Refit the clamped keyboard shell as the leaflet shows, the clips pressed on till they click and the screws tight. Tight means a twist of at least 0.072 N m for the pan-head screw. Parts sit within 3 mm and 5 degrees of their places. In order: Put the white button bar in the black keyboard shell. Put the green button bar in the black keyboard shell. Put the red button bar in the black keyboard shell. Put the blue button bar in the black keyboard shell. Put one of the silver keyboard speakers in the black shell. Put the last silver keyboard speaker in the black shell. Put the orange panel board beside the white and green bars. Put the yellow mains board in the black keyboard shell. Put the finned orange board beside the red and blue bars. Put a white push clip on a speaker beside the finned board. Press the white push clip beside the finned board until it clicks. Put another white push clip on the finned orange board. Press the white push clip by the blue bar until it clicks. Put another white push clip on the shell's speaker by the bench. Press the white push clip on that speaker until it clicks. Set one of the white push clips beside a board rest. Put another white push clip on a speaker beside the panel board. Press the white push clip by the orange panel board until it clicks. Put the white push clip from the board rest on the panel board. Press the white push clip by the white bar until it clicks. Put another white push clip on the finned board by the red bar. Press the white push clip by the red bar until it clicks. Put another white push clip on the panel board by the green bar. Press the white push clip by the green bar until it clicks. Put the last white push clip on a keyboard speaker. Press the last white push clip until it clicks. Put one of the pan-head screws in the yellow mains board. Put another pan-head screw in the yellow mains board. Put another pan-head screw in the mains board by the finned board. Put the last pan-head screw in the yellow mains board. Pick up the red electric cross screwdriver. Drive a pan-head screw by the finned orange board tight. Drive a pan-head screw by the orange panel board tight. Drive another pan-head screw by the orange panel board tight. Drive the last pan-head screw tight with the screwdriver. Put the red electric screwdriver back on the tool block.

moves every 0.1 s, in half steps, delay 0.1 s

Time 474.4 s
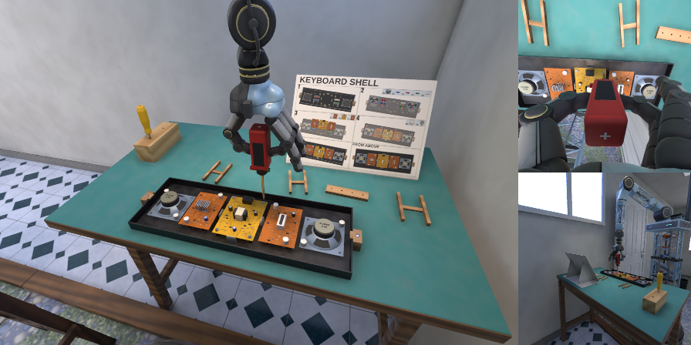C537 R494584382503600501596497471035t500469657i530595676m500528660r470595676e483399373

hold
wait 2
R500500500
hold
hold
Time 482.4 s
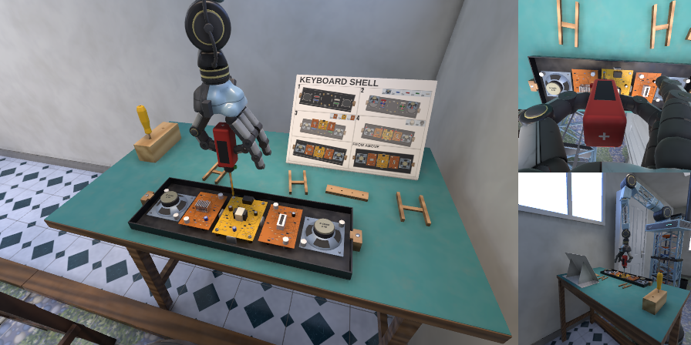C537 R473586388501600501596499471035t500469657i530595676m500528660r470595676e477401380

R500508500
R500510500
R500508500
R498508499i500499500m500474488
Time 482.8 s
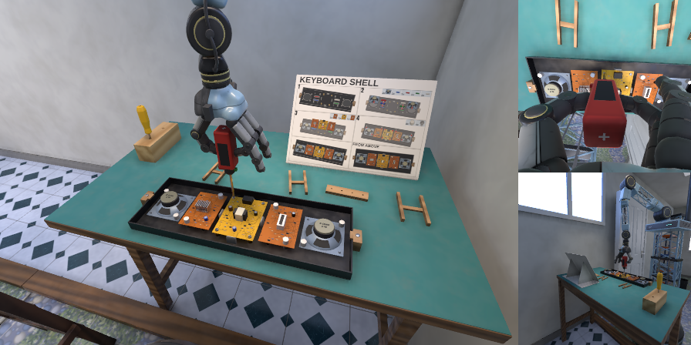C537 R473587388501600501596499471035t500469657i530595676m500527659r470595676e477403381

hold
R500508497
hold
hold
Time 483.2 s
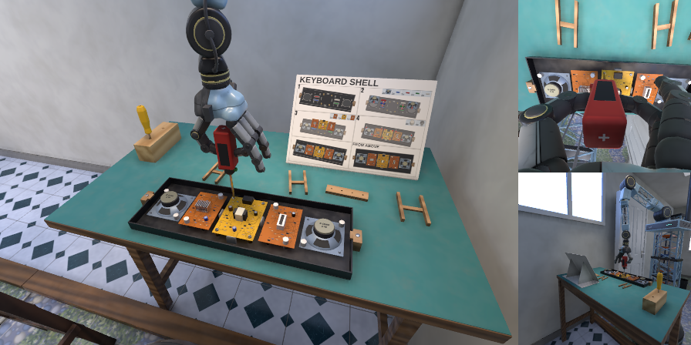C537 R473587388501600501596499471035t500469657i530594676m500527659r470595676e478403380

R500508500
hold
R498508499
hold
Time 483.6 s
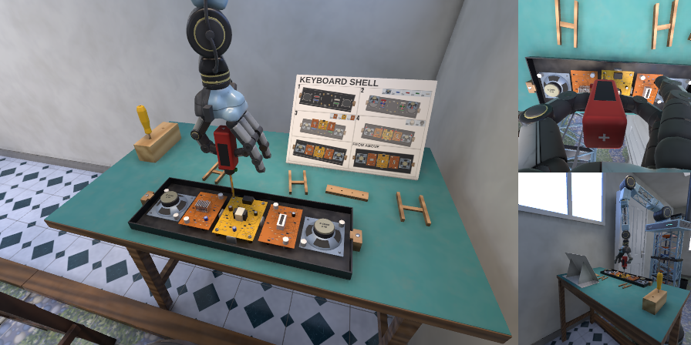C537 R473588388501600501596499471035t500469657i530594676m500527659r470595676e478403380

hold
hold
hold
R498508499
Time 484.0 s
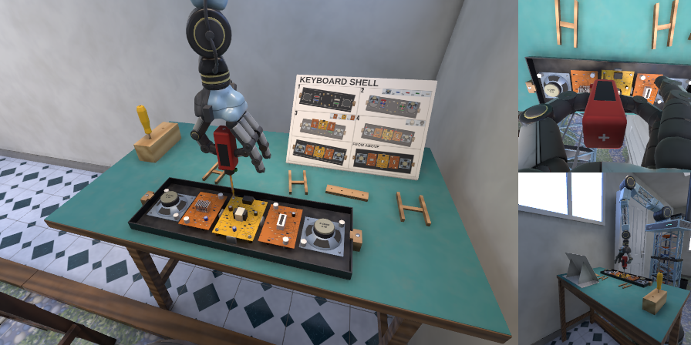C537 R473588388501600501596499471035t500469657i530594676m500527659r470595676e478403380

hold
R501508498
hold
hold
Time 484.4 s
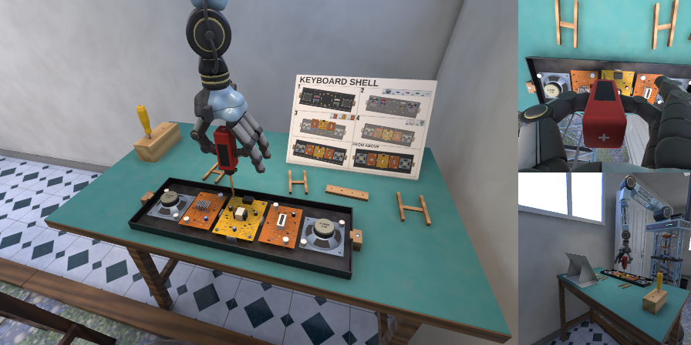C537 R473588388501600501596499471035t500469657i530594676m500527659r470595676e478403380

R498510499
hold
Rm500475489
hold
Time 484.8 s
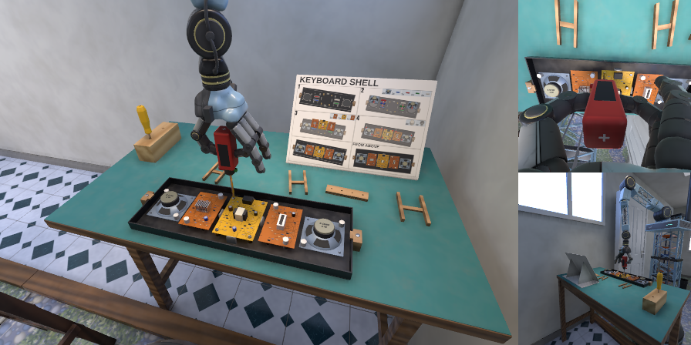C537 R473588388501600501596499471035t500469657i530594676m500528659r470595676e478403380

hold
hold
hold
hold
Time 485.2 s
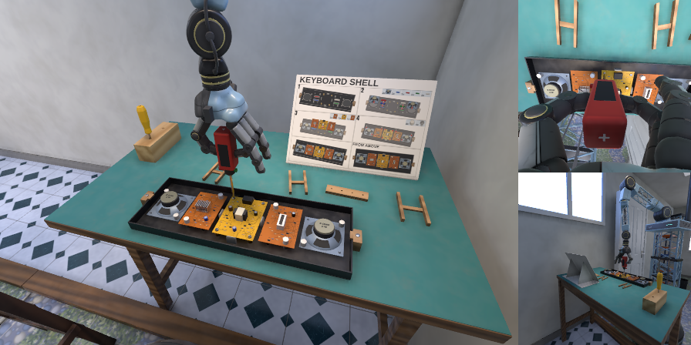C537 R473588388501600501596499471035t500469657i530594676m500528659r470595676e478404381

hold
hold
hold
hold
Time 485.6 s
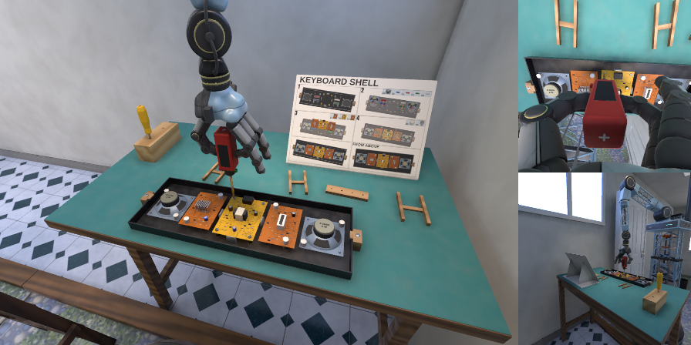C537 R473588388501600501596499471035t500469657i530594676m500528659r470595676e478404381

hold
hold
hold
hold
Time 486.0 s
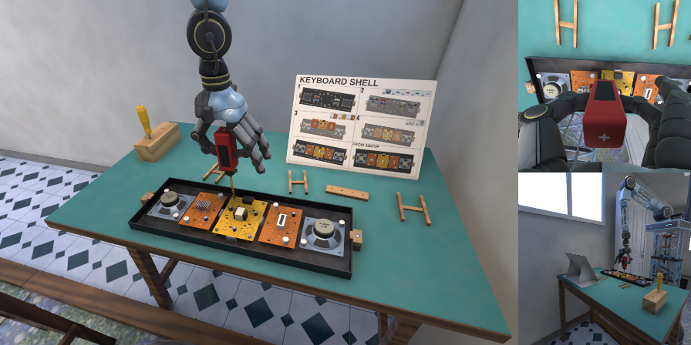C537 R473588388501600501596499471035t500469657i530594676m500528659r470595676e478404381

hold
hold
hold
hold
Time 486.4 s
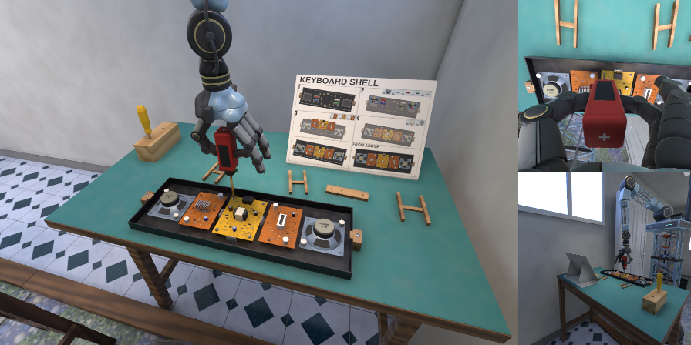C537 R473588388501600501596499472035t500469657i530594676m500528659r470595676e478404381

hold
R497508497
hold
hold
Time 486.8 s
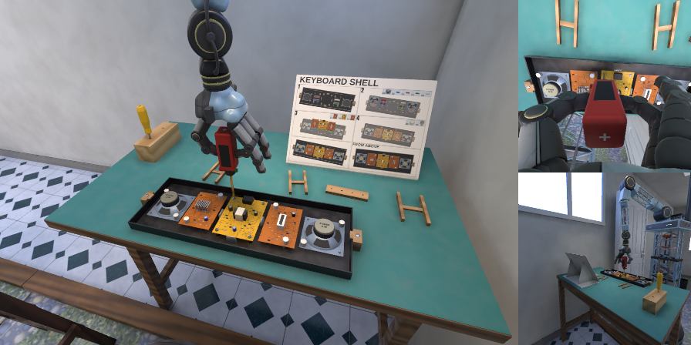C537 R473588388501600501596499473035t500469657i530594676m500528659r470595676e478404381

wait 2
R498504499500496500500
R498496499500492500500
R497478500500494500500
R492460506
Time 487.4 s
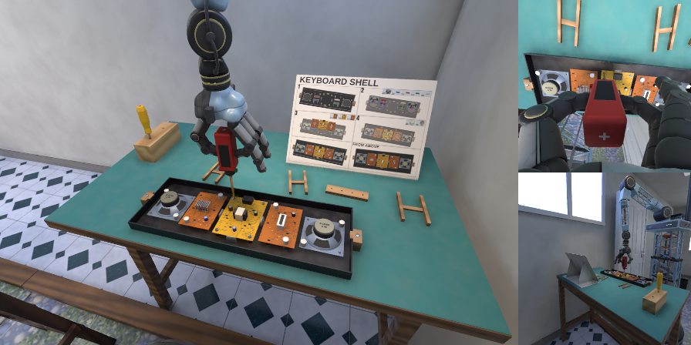C537 R473588388501600501597499477035t500469658i530594676m500528660r470595676e477402380

R477444528
R462442549
R452452564
R447464570
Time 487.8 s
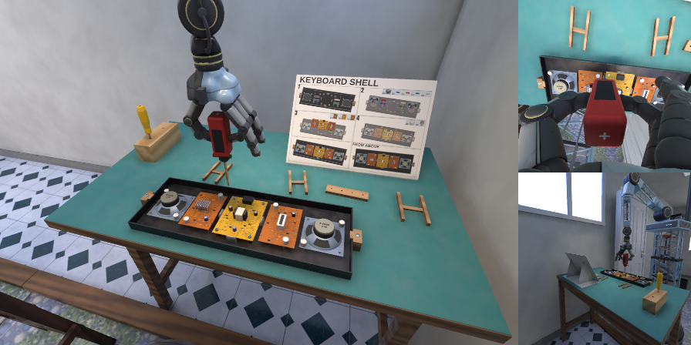C537 R467577395501600502597499477035t500469658i530594676m500528660r470595676e460391386

R444470573500502500500
R443472575e389484540
R439474577e391490534
R438476581e389494530
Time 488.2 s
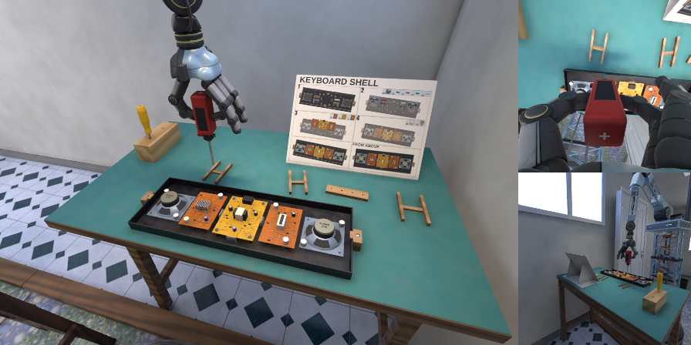C537 R455571411501600501597499476035t500469658i530594676m500528660r470595676e436387394

R437478583500502500500
R437478583
R435480581
R435480581500502500500
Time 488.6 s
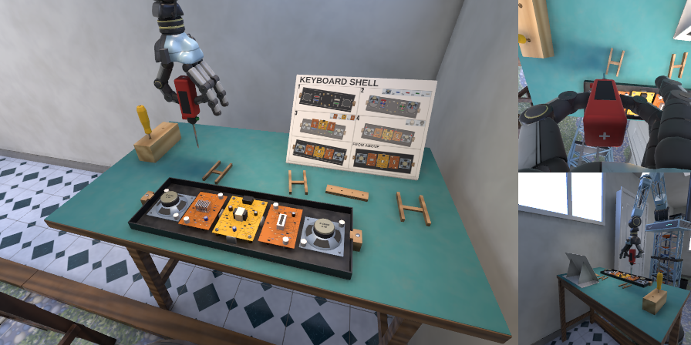C537 R441566429501600501597500475035t500469658i530594676m500528660r470595676e412388400

R437480583
R437482583t500516493m500474488
R436486580
R436488580503502500500
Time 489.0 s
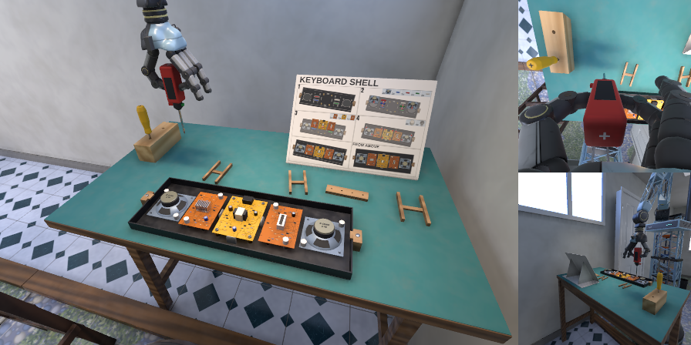C537 R426562447501600501597500474035t500469658i530594676m500528660r470595676e393392402

R434492580
R432498579500502500500
R431504580
R431512577
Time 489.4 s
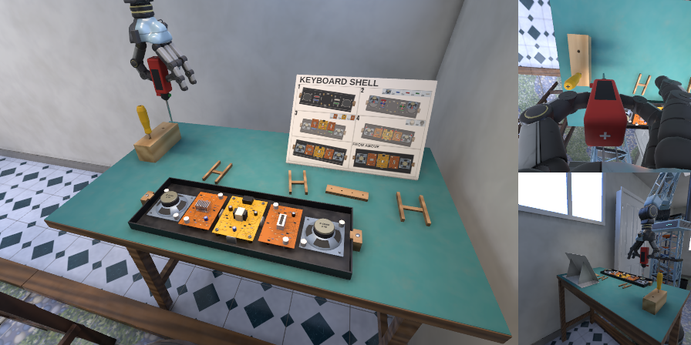C537 R412562465501600500596500472035t500469658i530594676m500528660r470595676e379400404

R435524569
R443536559
R459542544
R479542522
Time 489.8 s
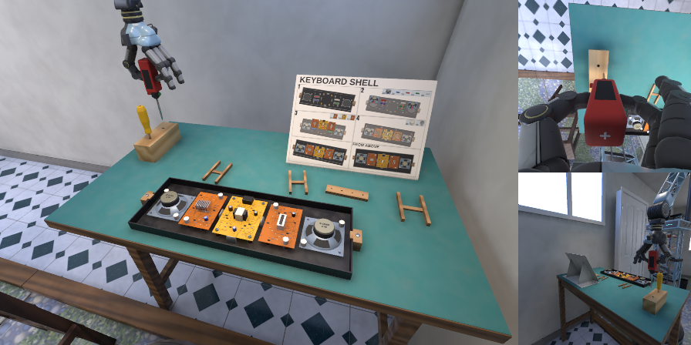C537 R398568479501600500596499473035t500469658i530594676m500528660r470595676e371413408

R495528506
R503510500
hold
R501498498502500501500
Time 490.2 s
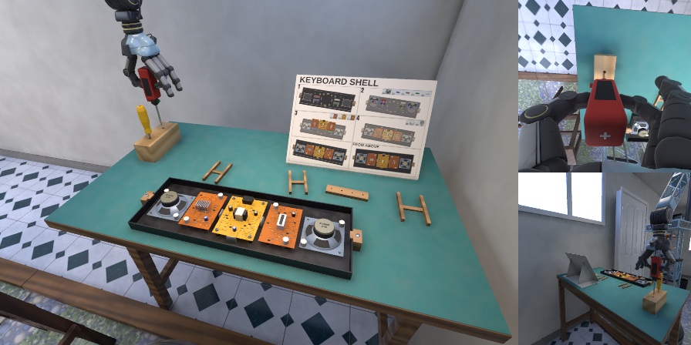C537 R397574481501600501596500472035t500469658i530594676m500528660r470595676e371417409

hold
hold
hold
R501508498501500498500
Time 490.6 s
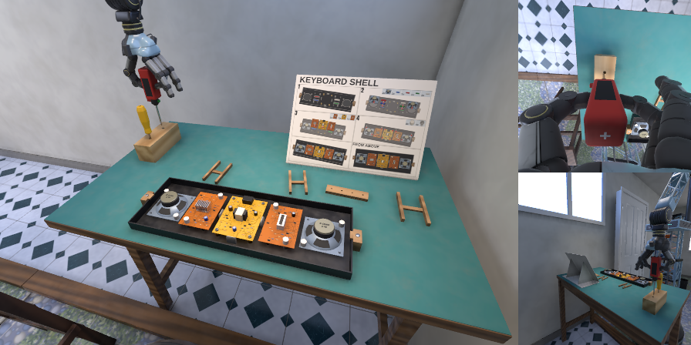C537 R397574481500600501596500472035t500469658i530594676m500528660r470595676e372416409

R501522498500500497500
R501540498
R500550500
R500552500
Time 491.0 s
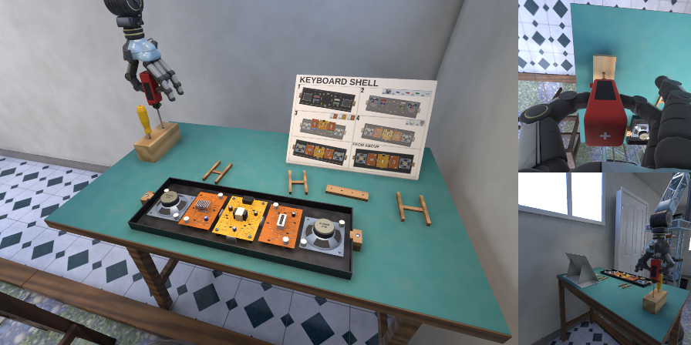C537 R397580481501600501596499472035t500469658i530594676m500528660r470595676e371423411

R501550498
R500540500
R500528500t500512495m500480491
R501514498t500504499m500492498
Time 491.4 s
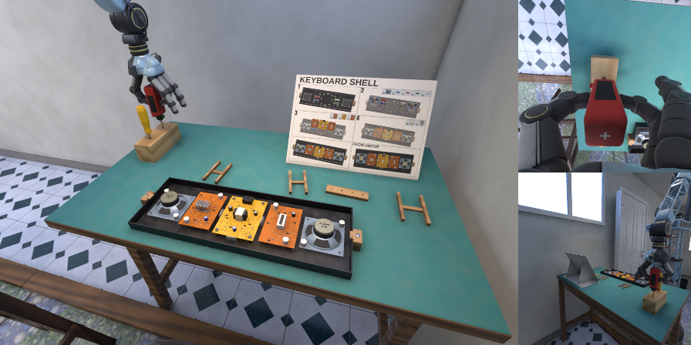C537 R397591481501600501596499473035t500469658i530594676m500528660r470595676e372431413

Rt500499500m500499500
R500498500m500500499
Rt500500499m500500499
R500498500t500500499m500500499
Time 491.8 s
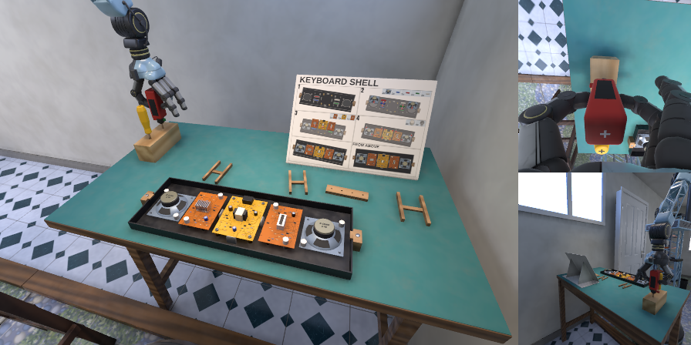C537 R397592481501600501596499472039t500467658i530594676m500530661r470595676e372431413

Rt500497499i500502499m500502499r500502499
Rt500493502i500512494m500507500r500511494
Rt500490507i500517491m500511506r500517491
Rt500494507i500517490m500507506r500517490
Rt500498503i500515490m500503504r500516489
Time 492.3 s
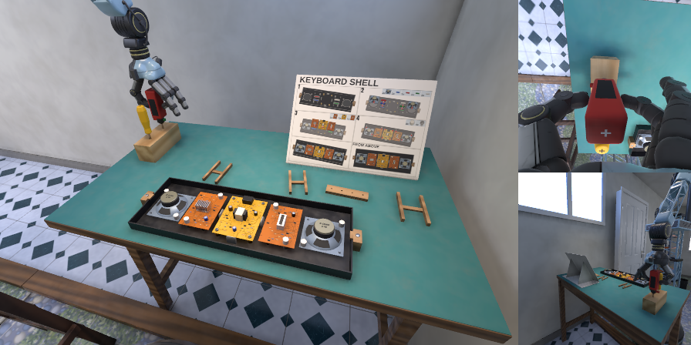C537 R397592481501600501596499472055t500460662i530607670m500538664r470608670e372431413

Ri500512491r500513490
Rt500502499i500509493m500499500r500510492
Ri500507495
Rt500500499
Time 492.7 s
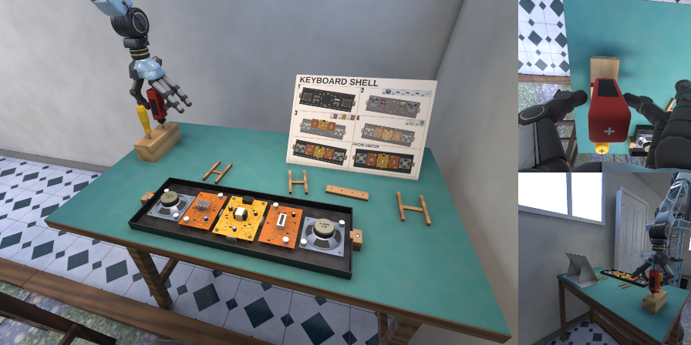C537 R397592481501600501596499472056t500460664i530621660m500539666r470623659e372431413

Rt500499500i500502498
Rr500501499
R501488498i500501499
R501474498i500503497
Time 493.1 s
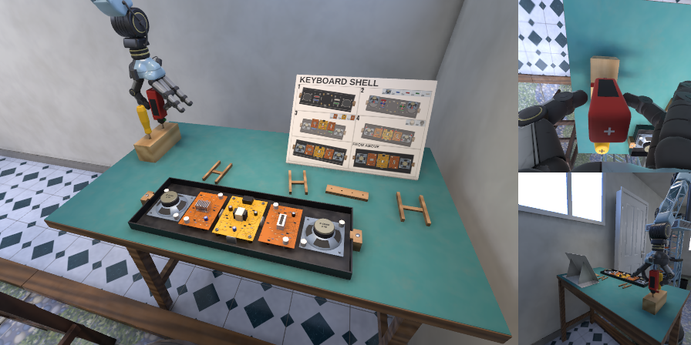C537 R397592481501600501596499472056t500459664i530621661m500539666r470624657e372430413

R500454500i500503497
R501438498i500504496
R500422500i500503497
R500414497i500503497e484440476
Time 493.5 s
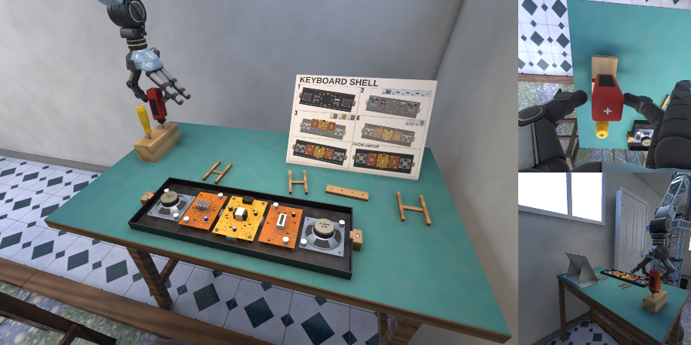C537 R397580481501600502596499472057t500459664i530620661m500539666r470624657e372420410

R498412499
R500416500i500503497
R502432501i500503497
R501450498i500503497
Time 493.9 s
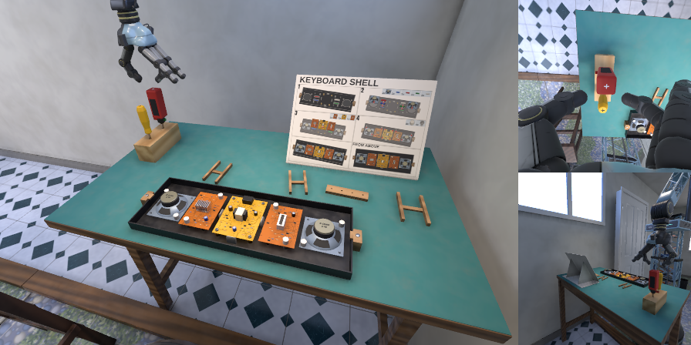C537 R397562481501600502596499472056t500459664i530618663m500539666r470625657e369407405

R498472499i500503497
R500490500
hold
R502500501
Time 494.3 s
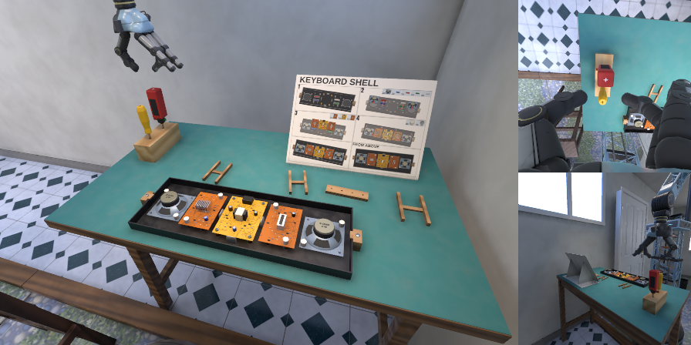C537 R397557481501600501596499473056t500459664i530616664m500539666r470625657e369405404

hold
hold
hold
hold
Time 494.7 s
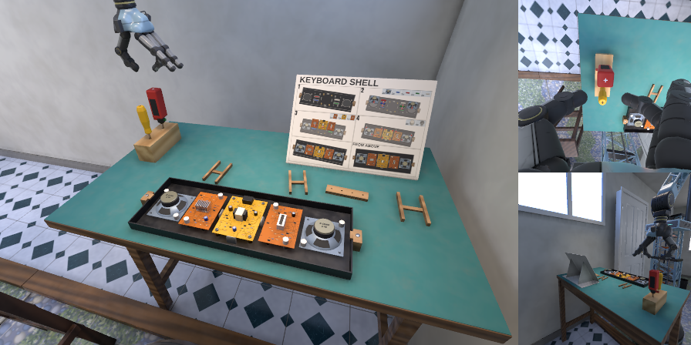C537 R397557481501600501596499473056t500459664i530616665m500539666r470625657e369405404

hold
hold
hold
hold
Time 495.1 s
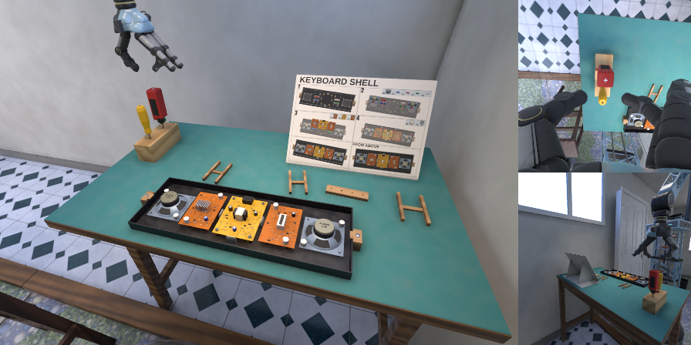C537 R397557481501600501596499473056t500459664i530616665m500539666r470625657e369405404

hold
hold
hold
hold
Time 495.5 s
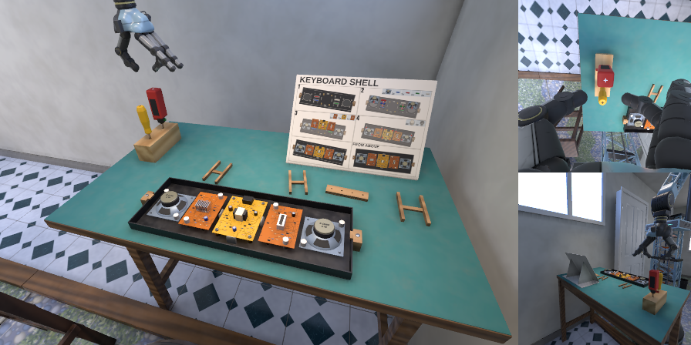C537 R397557481501600501596499473056t500459664i530616665m500539666r470625657e369405404

done
